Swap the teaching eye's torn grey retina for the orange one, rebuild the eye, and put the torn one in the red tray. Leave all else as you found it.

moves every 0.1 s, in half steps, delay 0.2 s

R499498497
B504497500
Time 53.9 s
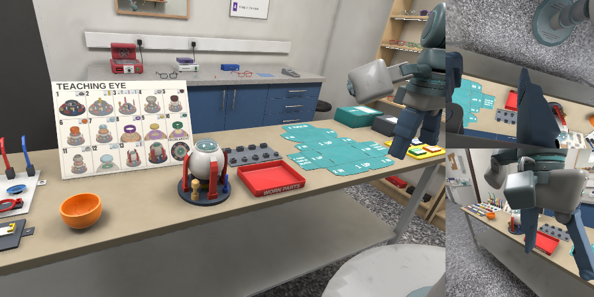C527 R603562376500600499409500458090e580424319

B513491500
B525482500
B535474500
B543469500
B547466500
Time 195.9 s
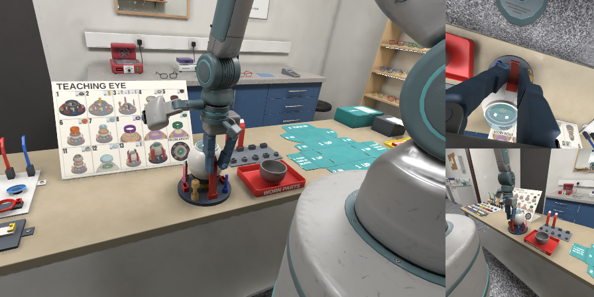C527 R501592395500600499408500460019e524439368

hold
hold
R504498500
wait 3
R504490498501500503500
R505486499
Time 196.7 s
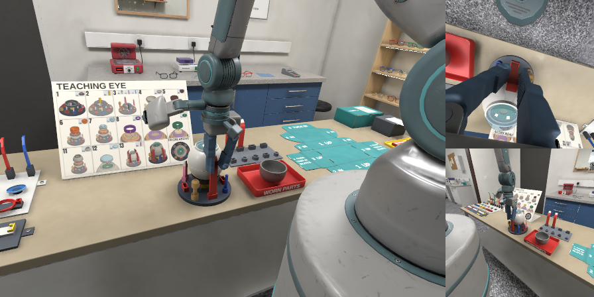C527 R501592396500600499408500460019e524439368

R505488499501500503500
hold
hold
hold
R500502500499498502500
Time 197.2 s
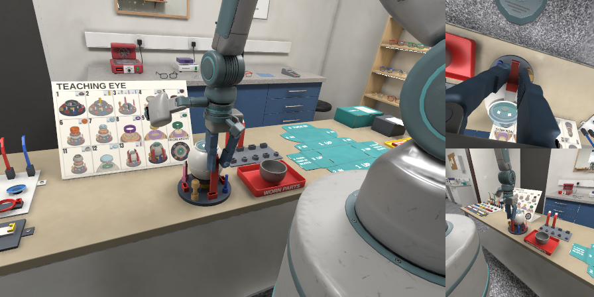C527 R502591396498600500408498460019e525437367

R500508500
R500514500
R501516498
R501516498502498501500
R501514498
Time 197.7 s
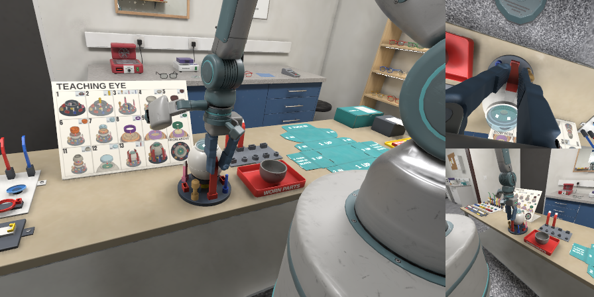C527 R502594396498600499409498459019e524439369

R501508498
R501504498500500500511
hold
hold
hold
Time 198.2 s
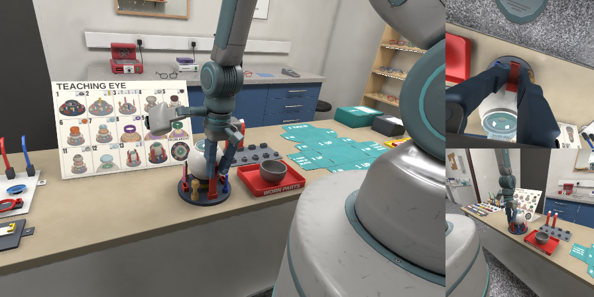C527 R502596396498600500409498458019e523441370

hold
R503498499
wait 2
R499482497
R498464496
R498434496
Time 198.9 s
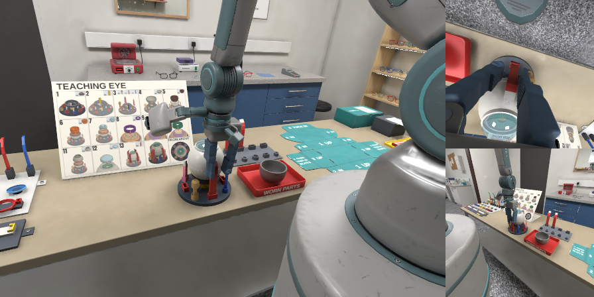C527 R502596396498600500409498458030e523441370

R504416498
R508416507
R514430520
R521452547
R529470574
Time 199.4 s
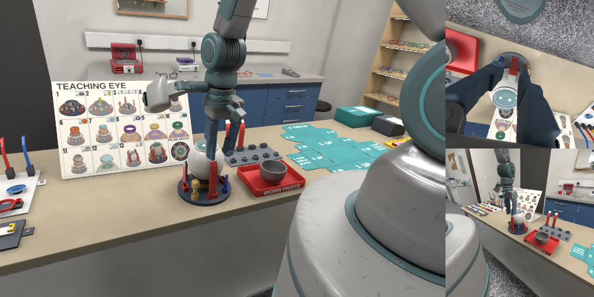C527 R502578397497600500409498458030e532429360

R534486593498502499500
R534494601
R534502601501500498500
R533506600
R532510601501500498500
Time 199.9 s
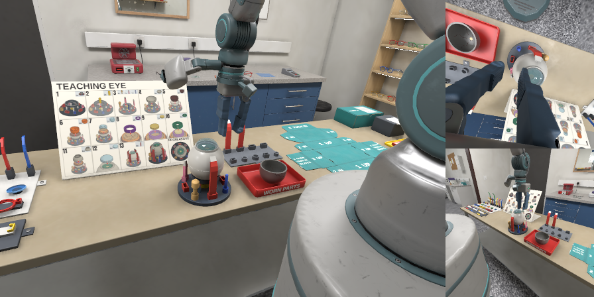C527 R509573419498600499409497459030e539433370

R529512602
R529514602
R528516599
R528516599503502499500
R526518598502502497500
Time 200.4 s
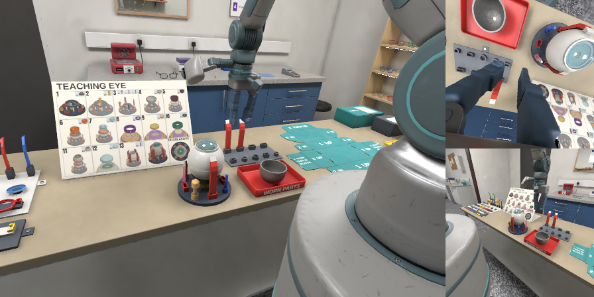C527 R518577446498600498409498459030e543446385

R525518597
R522518589
R518516568
R511512545
R503506518
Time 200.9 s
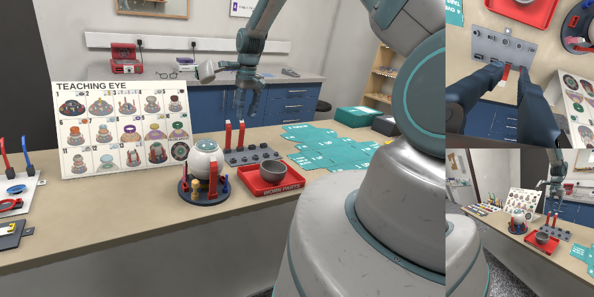C527 R525583472500600498409499460030e546463398

R499502497
hold
hold
hold
hold
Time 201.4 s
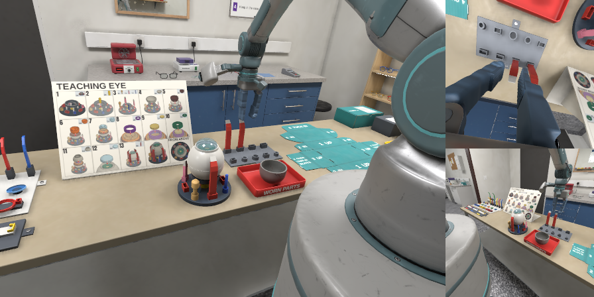C527 R526584476500600499409499459030e546465400

hold
hold
R496496495
hold
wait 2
R500516496
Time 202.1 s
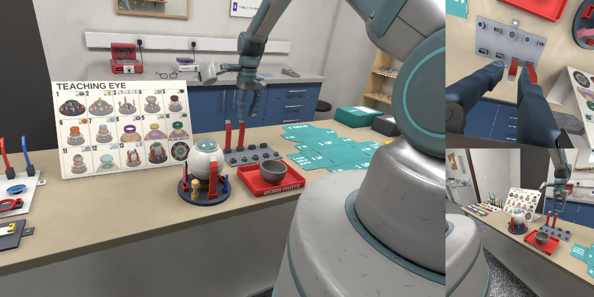C527 R525584476500600499409499459030e546465399

R499534497
R499552497
R498558499
R501550498503500499500
R504534498
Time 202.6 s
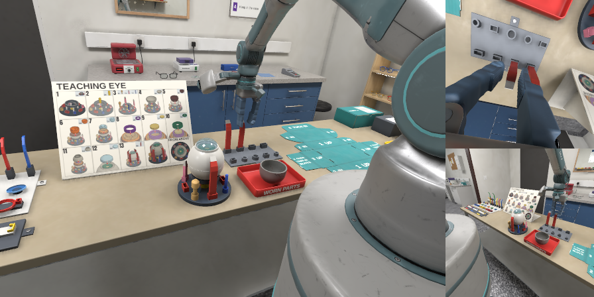C527 R525595476500600498409499460030e545472402

R504518498
R504508498
hold
hold
R499498497500500500482
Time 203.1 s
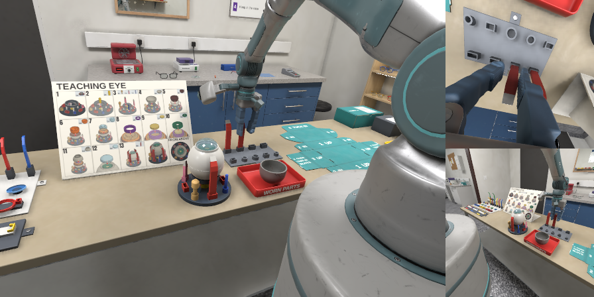C527 R526600476500600500409500459030e545475404

hold
hold
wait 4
R499496497500500500490
hold
hold
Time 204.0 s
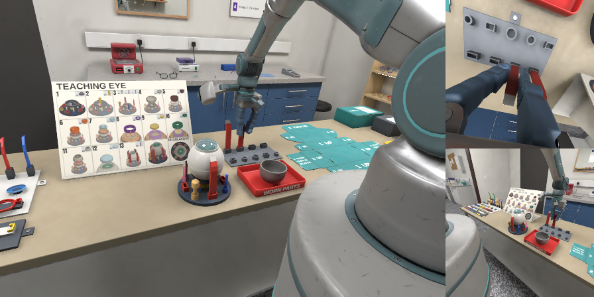C527 R526600476500600499409500459019e545475404

hold
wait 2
R499482497
R500464496500498500500
R501444494500492500500
R499434490500484500500
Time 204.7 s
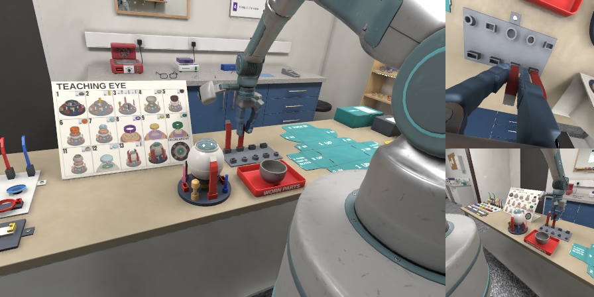C527 R526598476500600499409500459019e545473403

R495440476500474500500
R491454460500466500500
R491470448500464500500
R489478443500462500500
R489486443500462500500
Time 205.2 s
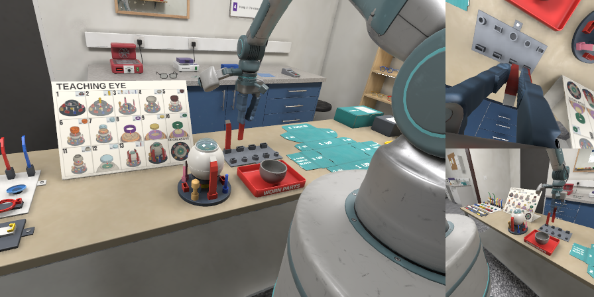C527 R525585470500600500420500440019e545459396

R487488442498462499500
R490490441498462499500
R490490441498462499500
R489494438499464502500
R488496440499464502500
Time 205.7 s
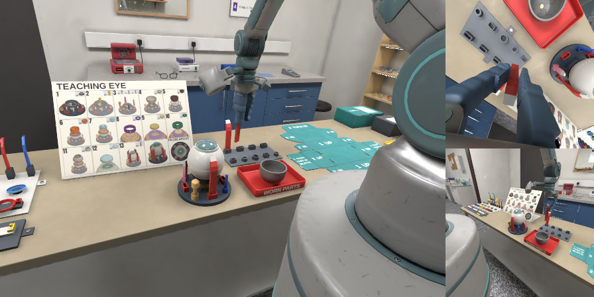C527 R522582455500600500446500416019e543449388

R490496441500462500500
R490496441498462499500
R490498441498462499500
R490500441498464499500
R490504441500464500500
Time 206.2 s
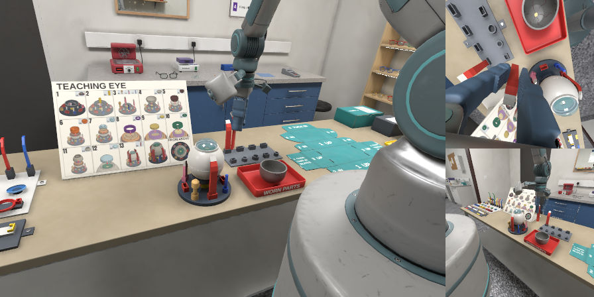C527 R518581440500600500479500402019e541442382

R490506441500462500500
R491510444500462500500
R492516447498462499500
R493528452497462501500
R494536462497464501500
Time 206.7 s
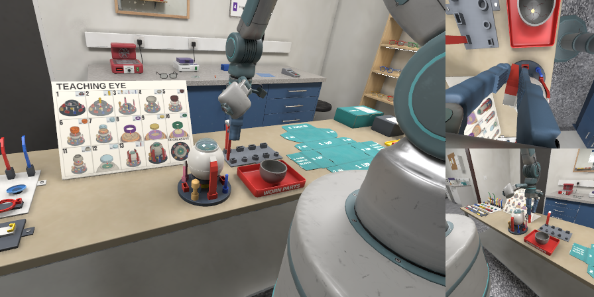C527 R516584425500600500514500401019e538439377

R498536480500472500500
R500530496500478500500
R502516501500488500500
hold
hold
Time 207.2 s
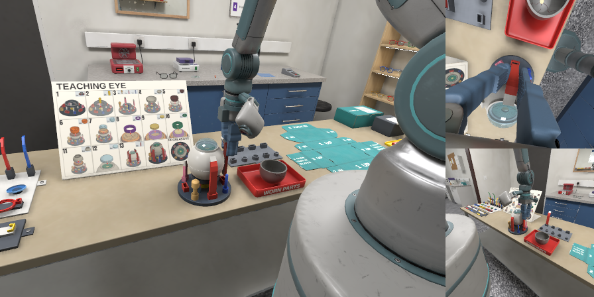C527 R514592419500600499540499409019e534443380

hold
hold
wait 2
R503498499
hold
hold
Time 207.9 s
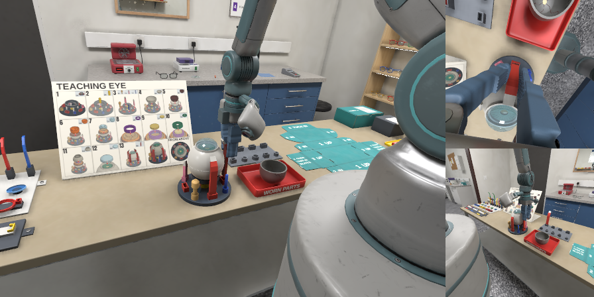C527 R514593419500600499541499409019e534443380

hold
R499500497500498500500
R499502497
R497504498
R497506498500498500500
R499512497
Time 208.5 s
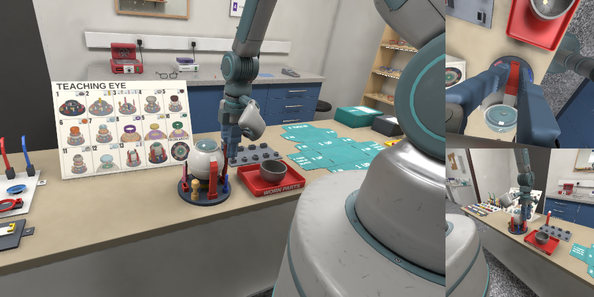C527 R514593419500600499541499409019e534444380

R501516498
R501516498
R501514498
R501508498
R501504498500500500511
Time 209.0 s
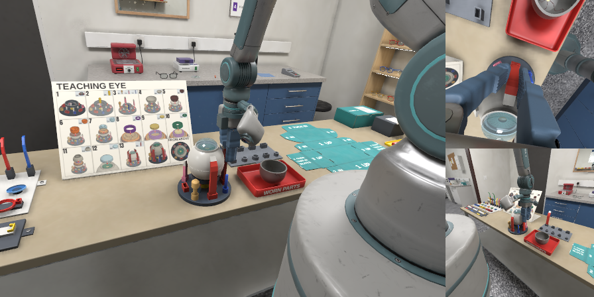C527 R514597419501600499542499409019e533447382

hold
hold
hold
hold
hold
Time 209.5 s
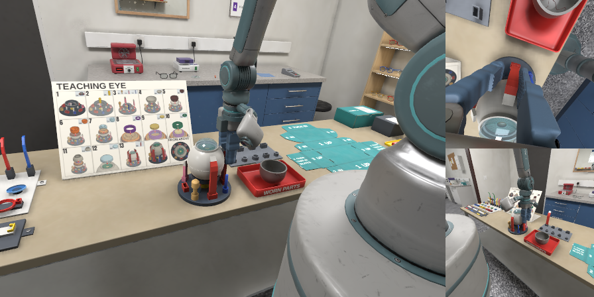C527 R514599419501600499542499409030e532447383

R503484495
R504464493
R503434495
R504414498500504500500
R504414500500514500500
R505426507501524498500
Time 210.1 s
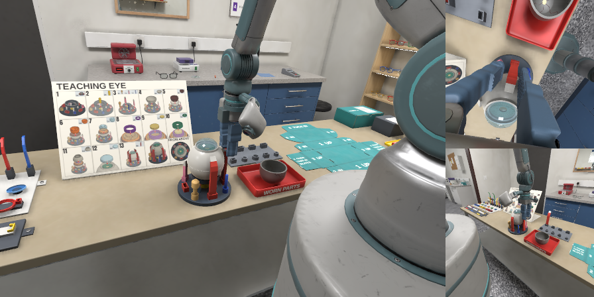C527 R514586418500600499541499409030e536439376

R503448523499532497500
R504468537499536497500
R504486546501536498500
R504492549501536498500
R502496549500538500500
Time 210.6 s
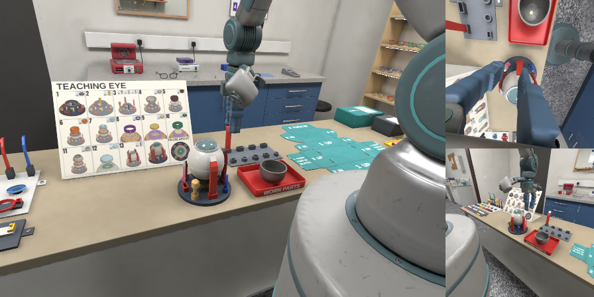C527 R515575426502600499514499401030e539434373

R500498548500538500500
R499498550501536498500
R499498550501536498500
R499498550501536498500
R497498549501536498500
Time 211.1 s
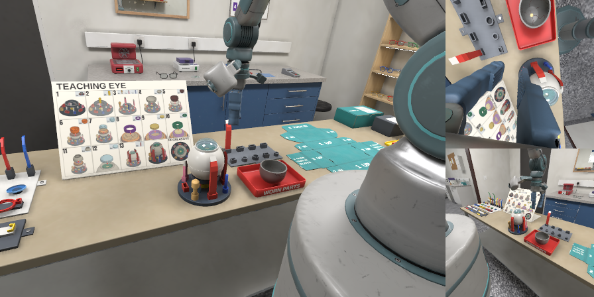C527 R515574440503600497479498402030e540441380

R495498548501536498500
R495498548501536498500
R497500549501536498500
R497500549501536498500
R495502548501536498500
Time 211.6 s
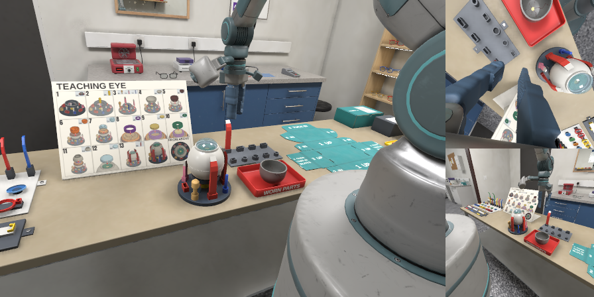C527 R514575453504600496447499415030e539449387

R494504547500536500500
R494506547500538500500
R495510545501538498500
R496520539501536498500
R496530530500534500500
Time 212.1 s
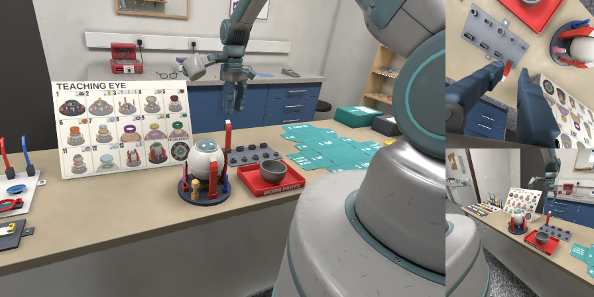C527 R513577468504600493419499442030e538460395

R498530515500528500500
R500526500502522501500
R499514495502512501500
hold
R499496497
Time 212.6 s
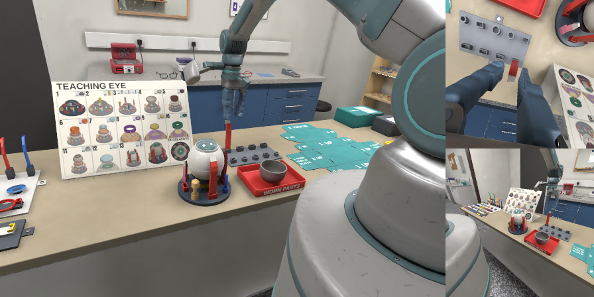C527 R512584471502600492409499459030e538468399

hold
hold
R500500500501500498500
R499502502
R497504501
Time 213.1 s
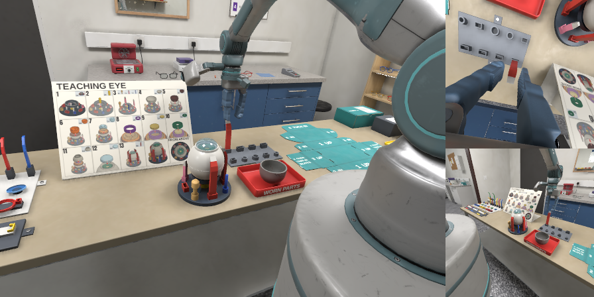C527 R512584471503600493409500459030e538468399

R498508499503500499500
R501528498
R502548497
R503554495
R502544497
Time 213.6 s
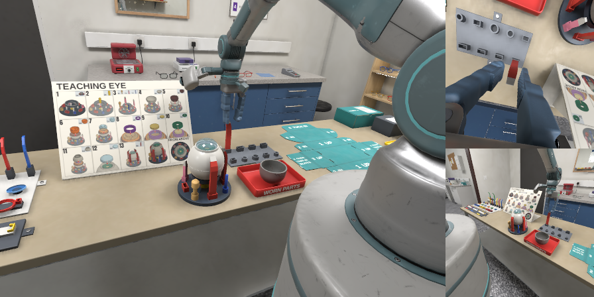C527 R512591471503600494409501459030e537472400

R503530495
R505520496
R504512498
R503506499
hold
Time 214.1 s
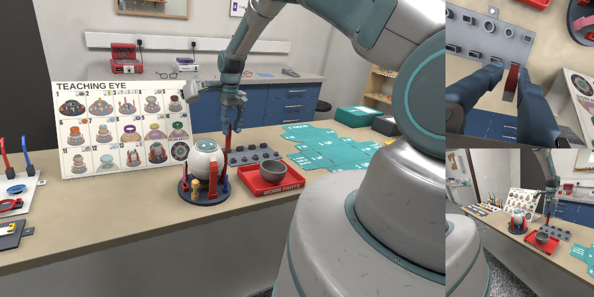C527 R513600471503600494409501459030e536477402

R501498498
R502498497500500500482
hold
hold
R499496497
hold
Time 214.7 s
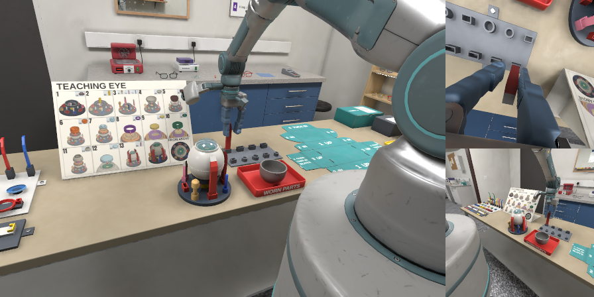C527 R513600471503600494409500459019e537478402

hold
hold
R499498497500500500490
hold
R499496497
hold
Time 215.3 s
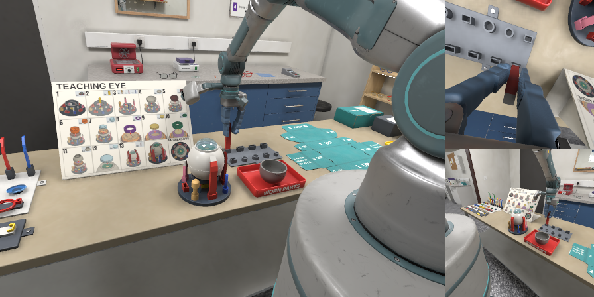C527 R513600471503600494409500459019e536478402

hold
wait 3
R502482497
R500462496
R498438492500506500500
R492424486500516500500
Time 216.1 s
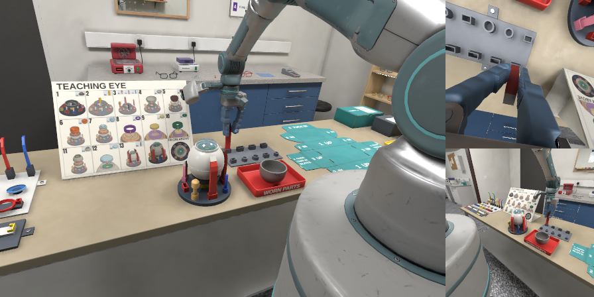C527 R513598471503600494409500459019e537475401

R480424475502526501500
R468434459502534501500
R458446448500538500500
R452456443500538500500
R449464441502538501500
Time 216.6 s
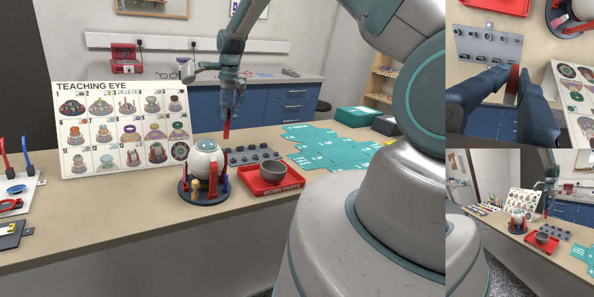C527 R508580465502600495402500480019e535460393

R448470438502538501500
R449474436502538501500
R447480435502538501500
R448484433499538502500
R449486432500538500500
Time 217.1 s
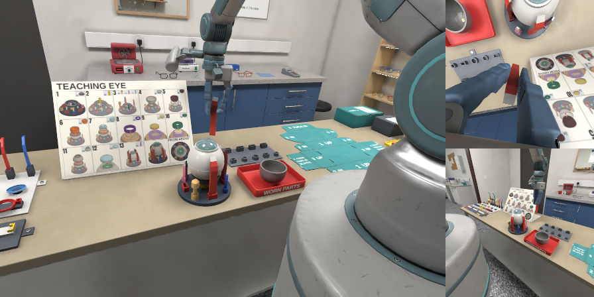C527 R494572449500600496401500516019e529449383

R449490432502538501500
R450494430502538501500
R455500430500540500500
R460508429500540500500
R465518429500538500500
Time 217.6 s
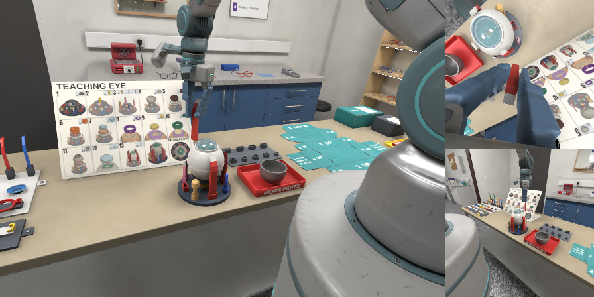C527 R479570431498600498413500550019e523443373

R474528429501538498500
R489544436501538498500
R505556443500538500500
R522564457500538500500
R532562472500536500500
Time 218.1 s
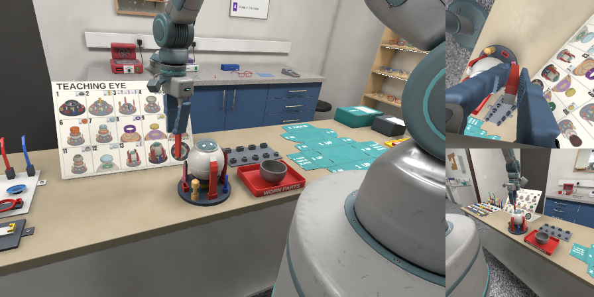C527 R472579413499600499437500578019e516443367

R531548486500528500500
R525530493501518498500
R514512496501508498500
hold
hold
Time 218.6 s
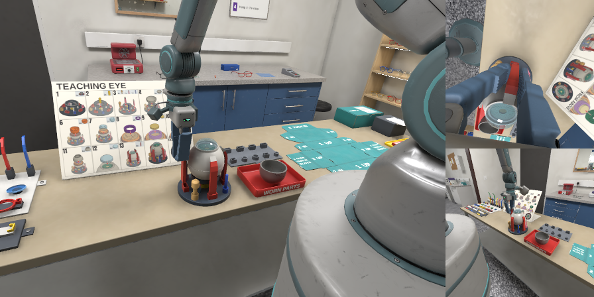C527 R478592408500600500459500591019e514447370

hold
hold
hold
R503498499
R504498500
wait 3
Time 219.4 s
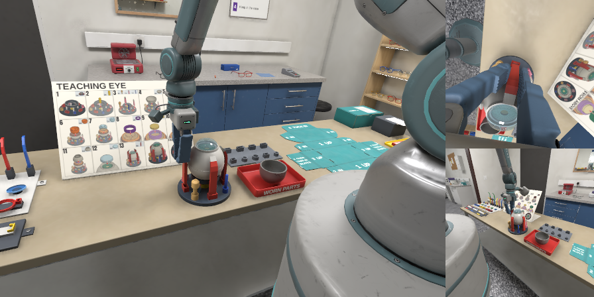C527 R479592408500600500459500591019e514447370

R504504500
R504510500497502501500
R504516500
R503518499
R503516499
R502512497
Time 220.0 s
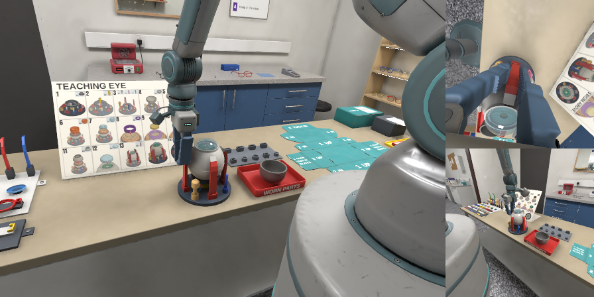C527 R479596408500600499460501591019e513450372

R503508499
R503504499500500500511
hold
hold
hold
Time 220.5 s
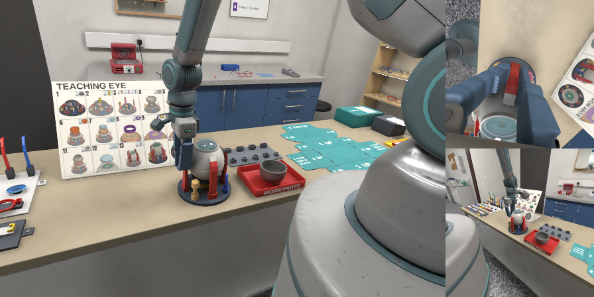C527 R479599408500600499460501591026e513451373

hold
hold
R502484501
R501466503
R501440503
R503420499
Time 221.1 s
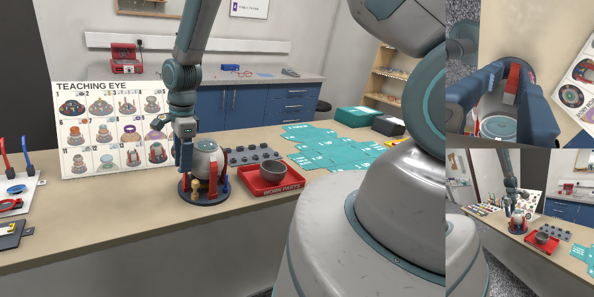C527 R479597409500600499460501591030e514449372

R506410494
R511414485
R520424465502500501500
R527432446503500499530
R526438443
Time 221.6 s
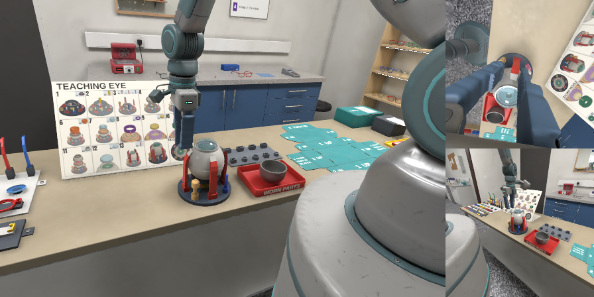C527 R480576407499600499460501592030e522435361

R522446455
R513460477
R505472496
R501484503
R502494501500500500500
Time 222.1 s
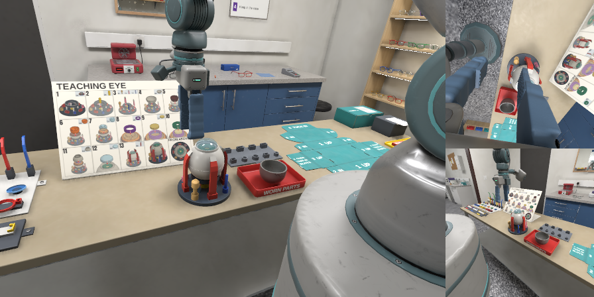C527 R484563396500600501460499591060e529425351

hold
hold
hold
hold
hold
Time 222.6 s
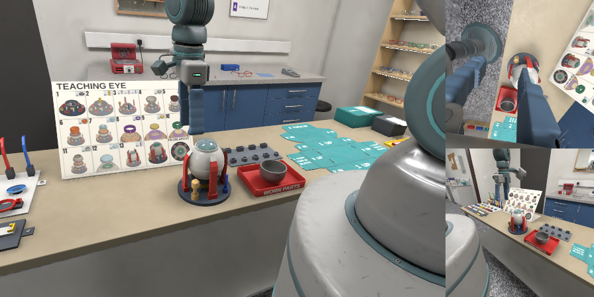C527 R484562397500600500460500591060e529425351

hold
hold
hold
hold
hold
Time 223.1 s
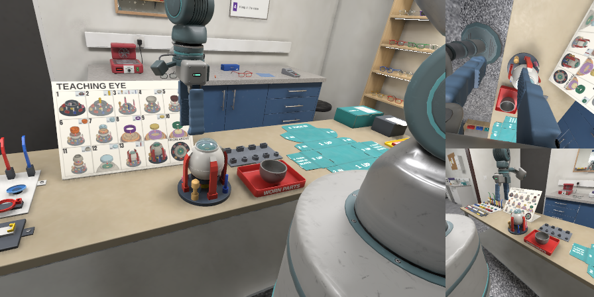C527 R484562397500600500460500591060e529425351

hold
hold
hold
hold
hold
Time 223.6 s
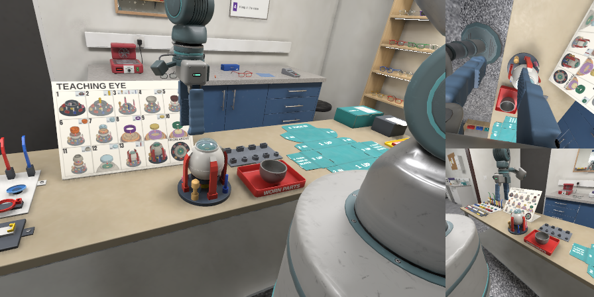C527 R484562397500600500460500591060e529425351

done
